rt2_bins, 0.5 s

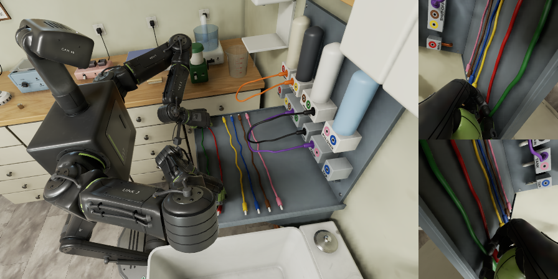R 360 -196 1, 3 -54 -84, 100 6 0, 0, tips 18 37 106, 19 53 108, 6 44 66, -10 40 59, -21 40 53. L 361 194 1, 6 54 -84, -100 8 -2, 0, tips 17 -36 106, 19 -52 108, 7 -44 68, -10 -40 60, -21 -40 54. Base. Camera 363 -544 676, 2 70 -72, 99 -12 -9

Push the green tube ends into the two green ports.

0 132 128 144 128 127 128 255 128 128 128 128 127 128 128 128 127 127 129 127 128 130 126 131 127 143 128 127 128 255 128 127 127 128 128 128 128 128 125 128 127 127 128 127 126 128 128 128
